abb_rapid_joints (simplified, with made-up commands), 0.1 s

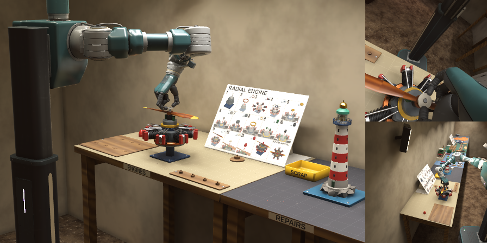R joints 91 47 -106 92 -66 88 67, 469 -197 1000, 14 -12 -98, -90 40 -18, 12, tips 17 28 107, 18 64 108, 6 45 63, -10 43 56, -22 42 51. Torso joints 792. Base. Camera -1374 -1299 1433, 85 48 -22, 49 -87 0
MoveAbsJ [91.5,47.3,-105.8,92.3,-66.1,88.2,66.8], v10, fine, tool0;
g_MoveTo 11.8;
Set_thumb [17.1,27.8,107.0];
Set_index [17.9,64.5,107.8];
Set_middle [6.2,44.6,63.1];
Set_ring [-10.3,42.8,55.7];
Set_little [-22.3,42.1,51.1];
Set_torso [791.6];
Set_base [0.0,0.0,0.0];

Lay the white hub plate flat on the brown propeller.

MoveAbsJ [91.4,47.3,-105.9,92.5,-66.2,88.0,66.8], v10, fine, tool0;
g_MoveTo 0.0;
Set_thumb [16.9,31.6,104.1];
Set_index [18.7,59.3,106.2];
Set_middle [6.3,44.6,63.1];
Set_ring [-10.5,42.2,56.2];
Set_little [-21.7,41.6,51.2];
